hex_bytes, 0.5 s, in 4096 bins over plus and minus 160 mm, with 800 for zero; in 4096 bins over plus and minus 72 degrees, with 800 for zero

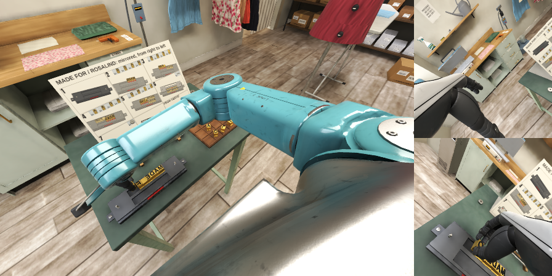R -232 456 182, 10 99 -10, -68 14 71, 14, tips 15 32 125, 24 61 125, 6 61 125. L -550 99 59, 0 100 0, 61 0 -79, 96, tips 15 12 123, 21 -106 124, 4 -106 125. Base. Head -38 52. Camera 519, 0 79 62, 100 0 0

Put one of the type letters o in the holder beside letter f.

8088138417FB7F87ECFFF800800800800800800800800800800800800800800800000800800800800800800800800800800800800800800
